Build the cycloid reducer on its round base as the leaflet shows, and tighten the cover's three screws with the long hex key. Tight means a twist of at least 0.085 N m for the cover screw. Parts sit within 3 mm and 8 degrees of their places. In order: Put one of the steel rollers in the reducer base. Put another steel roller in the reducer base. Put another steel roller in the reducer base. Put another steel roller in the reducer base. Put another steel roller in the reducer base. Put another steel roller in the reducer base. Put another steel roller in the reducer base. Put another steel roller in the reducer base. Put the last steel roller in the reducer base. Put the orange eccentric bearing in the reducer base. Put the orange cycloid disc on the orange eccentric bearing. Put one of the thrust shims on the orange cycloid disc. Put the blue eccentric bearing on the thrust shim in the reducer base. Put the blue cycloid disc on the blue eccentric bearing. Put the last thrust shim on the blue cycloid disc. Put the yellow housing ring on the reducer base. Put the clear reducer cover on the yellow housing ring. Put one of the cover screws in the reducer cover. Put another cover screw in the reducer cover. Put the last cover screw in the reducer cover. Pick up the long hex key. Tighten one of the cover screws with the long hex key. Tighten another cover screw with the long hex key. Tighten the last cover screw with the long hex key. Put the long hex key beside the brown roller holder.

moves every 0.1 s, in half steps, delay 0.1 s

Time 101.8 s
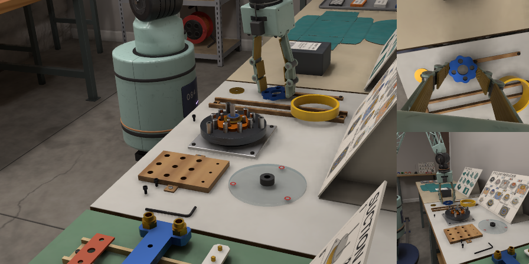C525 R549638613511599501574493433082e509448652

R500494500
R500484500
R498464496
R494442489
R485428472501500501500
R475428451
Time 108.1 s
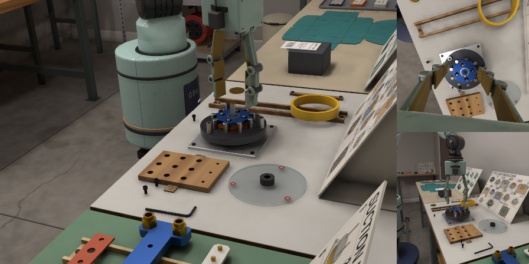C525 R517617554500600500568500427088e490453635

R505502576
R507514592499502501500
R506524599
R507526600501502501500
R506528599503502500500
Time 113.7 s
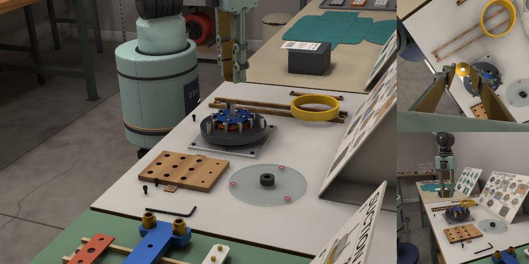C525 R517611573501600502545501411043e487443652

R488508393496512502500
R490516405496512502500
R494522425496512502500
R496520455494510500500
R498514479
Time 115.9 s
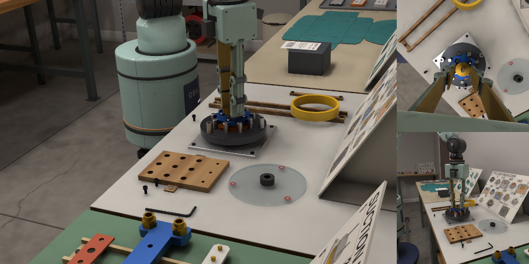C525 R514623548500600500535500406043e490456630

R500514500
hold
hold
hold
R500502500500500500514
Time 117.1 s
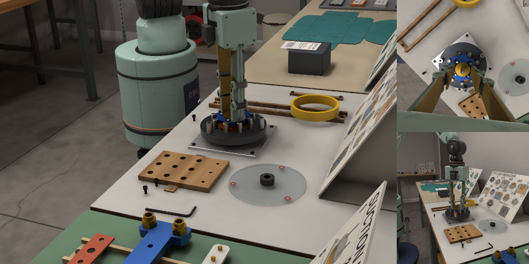C525 R514625548500600500534500406049e490457628

R513472507500496500540
R534466516500490500540
R560472529500486500540
R579480539500484500540
R590488544500484500540
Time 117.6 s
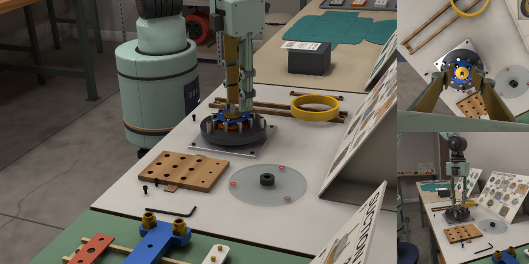C525 R521619551500600500540500408058e492454633

R596496544501486501540
R595502545501486499540
R595508545503486497540
R590514544503486497540
R593520544503484497540
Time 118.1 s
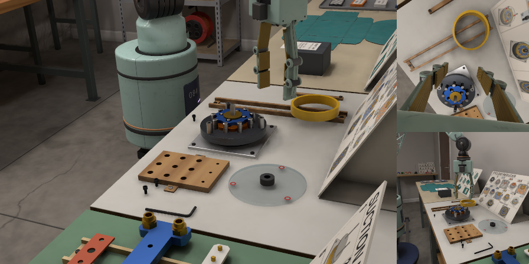C525 R545618563499600499552500414089e505453640

R590530544501484496540
R586538540501484496536
R569548532501488496500
R544552520500490497500
R519538509500494497500
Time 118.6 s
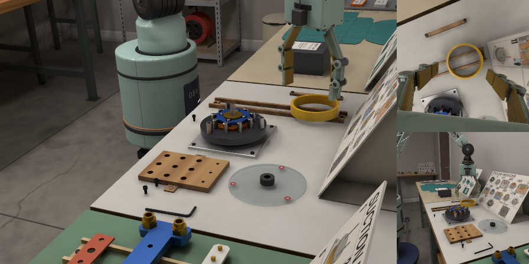C525 R567626573498600500562501422140e519458641

R506520503
R500504500501500496500
hold
hold
R497510500
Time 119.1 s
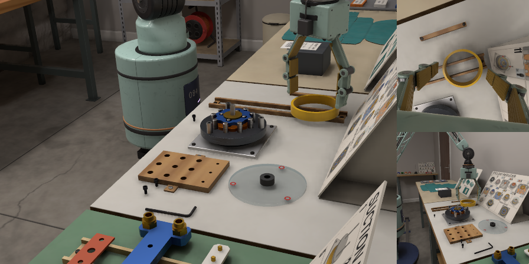C525 R569631574500600500565500424140e521460639

R497520500
R500524500
R501518499
R500510500
hold
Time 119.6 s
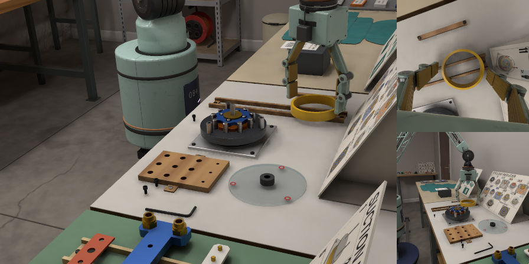C525 R569635574500600500565500424140e523462637

hold
R500500500500500500460
R500500500500500500460
R500500500500500500460
R500500500500500500460
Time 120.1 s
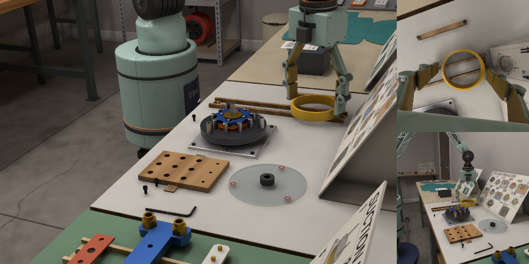C525 R569635574500600500565500424134e523462637

R500500500500500500460
R500500500500500500490
R500498500500500500490
R500490500500500500490
R500478500
R494456497
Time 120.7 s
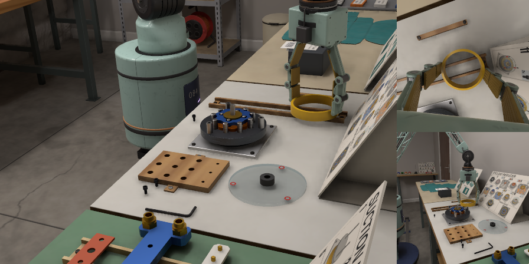C525 R569635574500600500565500424122e522462637

R484438491
R463428481501502501500
R443432473501504501500
R425442465501504501500
R417452460501504501500
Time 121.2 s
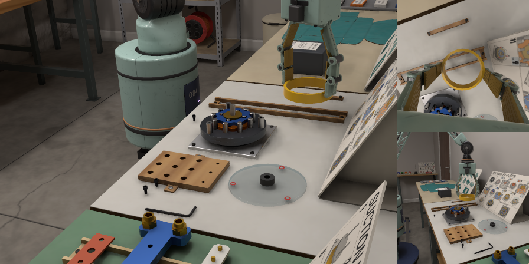C525 R562620571500600500564500423122e513455642

R412466456501504501500
R408476454500504503500
R407482453
R408486454497504503500
R407494453499504504500
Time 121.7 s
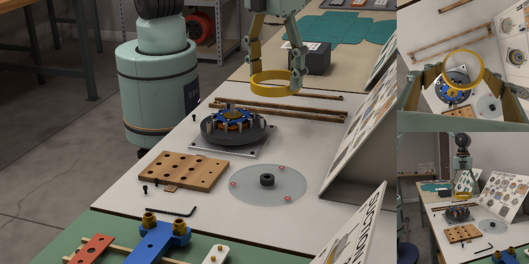C525 R539611560502600501561500421122e499451641

R407502456499504504500
R413516459499504504500
R424526464497504503500
R454538476
R483542492499502504500
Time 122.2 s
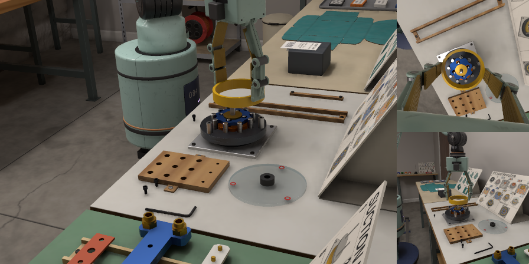C525 R517613549502600501558500419122e489452635

R500536500
R503526503
hold
hold
R500500500
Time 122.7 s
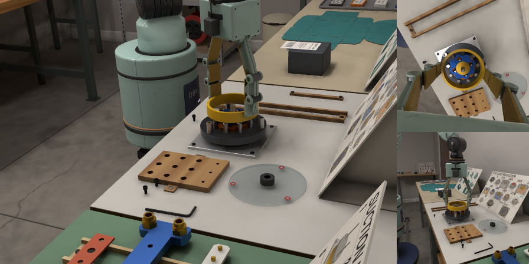C525 R515621548500600500558500418122e490455630

hold
R500500500
hold
hold
hold
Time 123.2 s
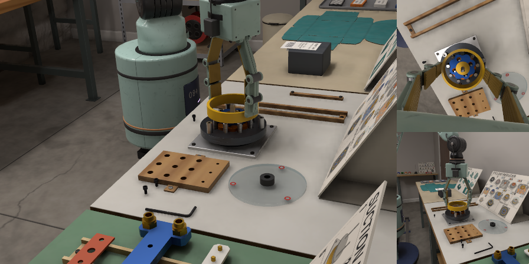C525 R515621548500600500558500418122e490455630

R500504500
R500508500
R500516500
R500520500
R500526500
R500526500
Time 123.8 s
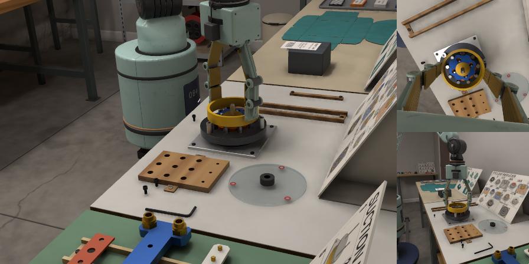C525 R515624548500600500558500418122e490456629

R500522500
R500514500
R500506500
hold
hold
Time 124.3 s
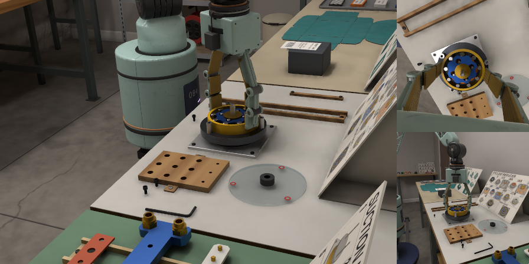C525 R515628548500600500558500418122e491458626

R500504500500500500515
R500504500500500500510
hold
R500502500
hold
hold
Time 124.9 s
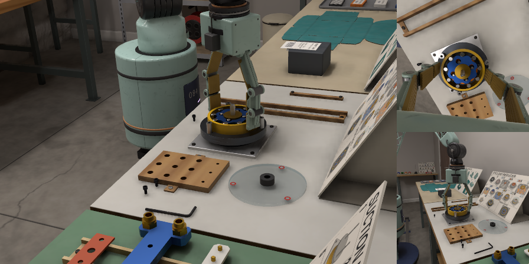C525 R515629548500600500558500418132e491458626

R500494500
R500486500
R500474500
R500464500
R503448489500500500460
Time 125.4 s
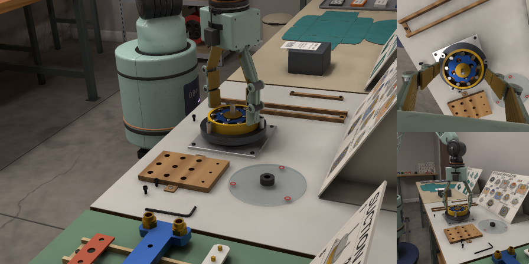C525 R515625548500600500558500418132e491457628

R506432470500502500460
R514430442503504500460
R520444417503504500500
R527468399501504501460
R528486392500504500460
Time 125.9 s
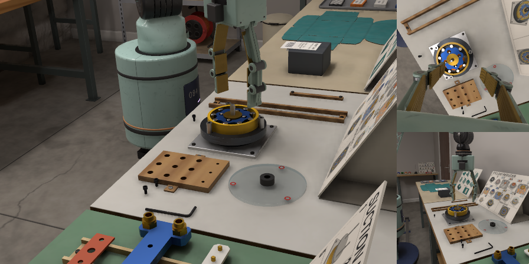C525 R518610535500600501556501417099e490456629

R528500389499504499460
R528514389497504500460
R528530392496504499471
R528546397496504499500
R523562406
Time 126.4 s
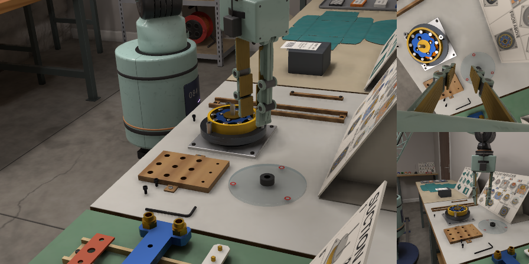C525 R524612508500600502553502415046e495472609

R522580422496502499500
R514586442
R509580467494502497500
R505554486
R501528496
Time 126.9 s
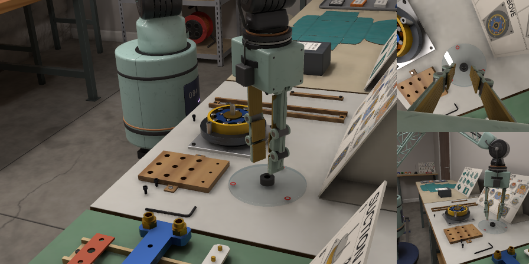C525 R528630493500600503551502414046e499492592

hold
hold
hold
R501512499499502501500
R500526497
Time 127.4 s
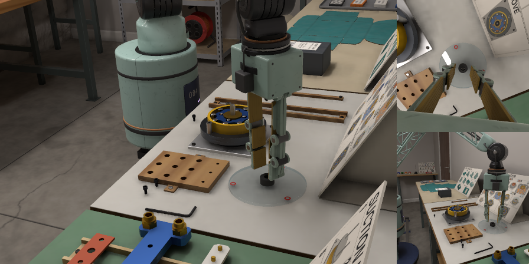C525 R528632492501600500551500414046e499492592

R501532499
R499524501
R500512503
R500506500
hold
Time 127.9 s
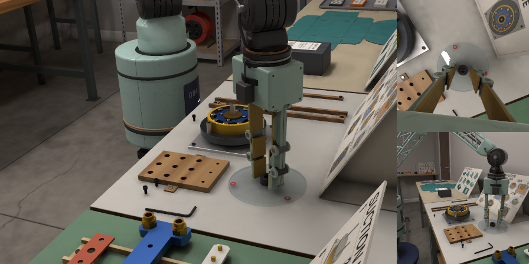C525 R528638492500600500550500414046e500494590

R500500500500500500460
R500500500500500500460
R500500500500500500460
hold
R500500500500500500466
hold
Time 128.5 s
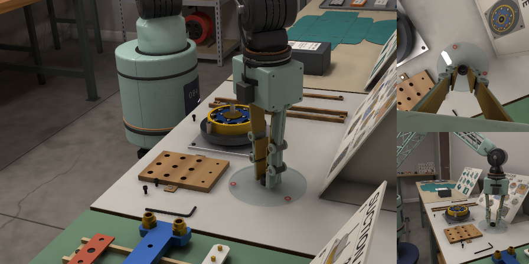C525 R528638492500600500550500414028e500494590

hold
R500490500
R499478501
R499454507500494500500
R496434516500488500500
R491418538500482500500
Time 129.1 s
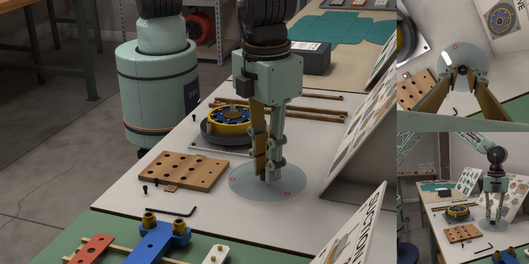C525 R528634493500600500552500414028e499492592

R485418560500478500500
R481430578500474500500
R477444588504474501500
R476460598504472501500
R475468603506470503500
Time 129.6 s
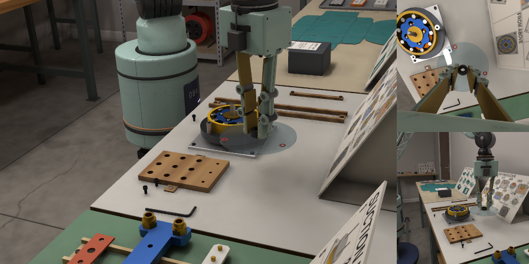C525 R524616508501600497568498426028e495473609

R475476605504470501500
R475484603506470503500
R473494604506470503500
R476502601506468503500
R480512585504470501500
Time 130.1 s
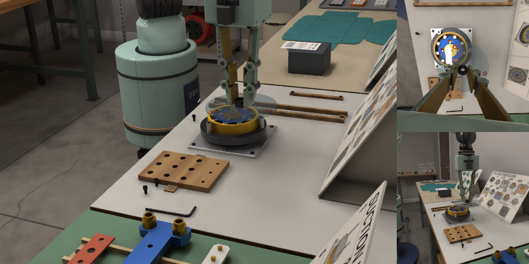C525 R518610535500600498585499447028e490457628

R483518561506474500500
R490516531506484500500
R496508510
hold
hold
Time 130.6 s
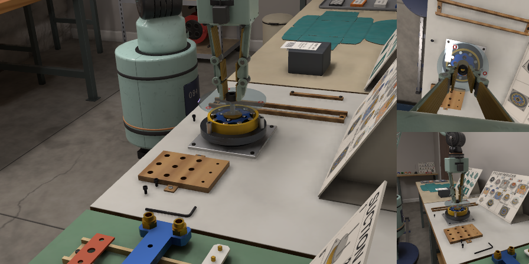C525 R514613549501600499593499464028e488452635

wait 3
R500500500
hold
hold
R500502500
R500506500
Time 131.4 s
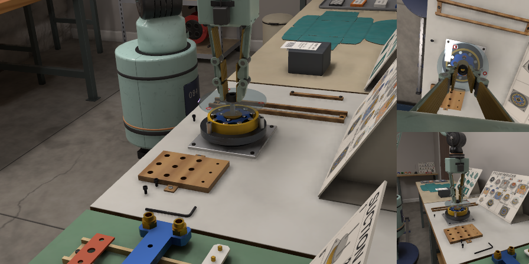C525 R515614548500600500593499464028e488453634

R500516500
R500522500
R500528500
R500528500
R500522500
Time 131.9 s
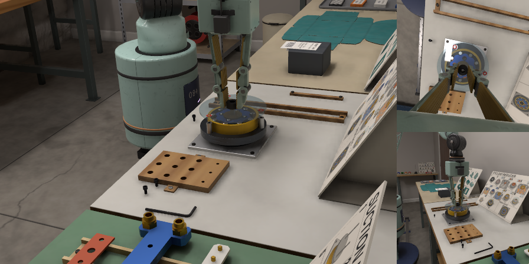C525 R515619549500600500593500464028e489454632

R500512500
R499504501
R500502500
hold
hold
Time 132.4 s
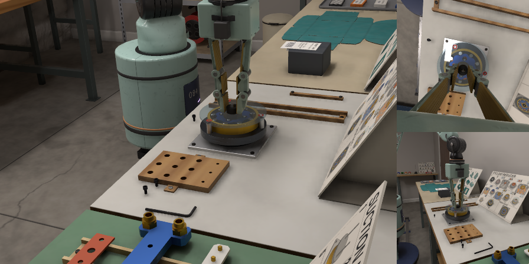C525 R515621548500600500593500464028e490455630

R500502500500500500514
R500502500500500500511
hold
hold
hold
hold
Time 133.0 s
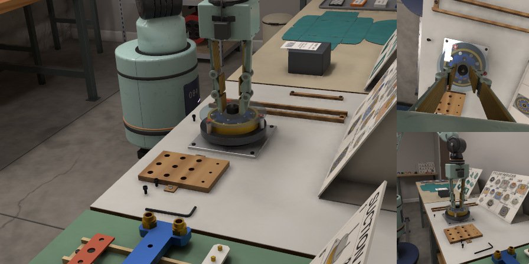C525 R515622548500600500593500464039e490456630

R500496500
R500488500
R500478500
R500468500
R489466514500502500485
R469468539500504500500
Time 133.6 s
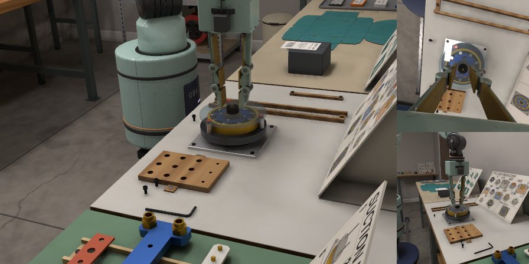C525 R514617549500600500593500464039e489454632

R447480562500504500500
R437494575500504500500
R434514578
R434530578503504503500
R440548570
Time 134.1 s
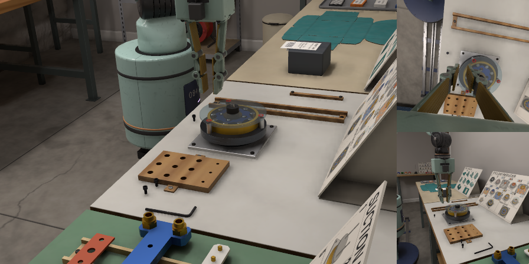C525 R501615565501600498592498461024e481446645

R449566559503504503500
R464574543
R479566525
R490546510
R497522503
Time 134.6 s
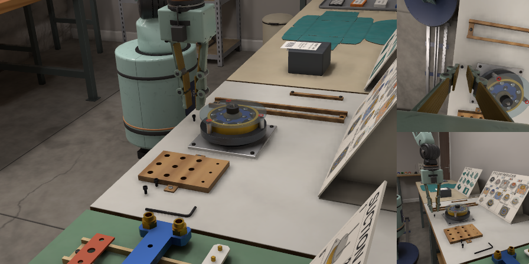C525 R491631577501600499591499458024e478447642

hold
hold
hold
R500512500
R500522500
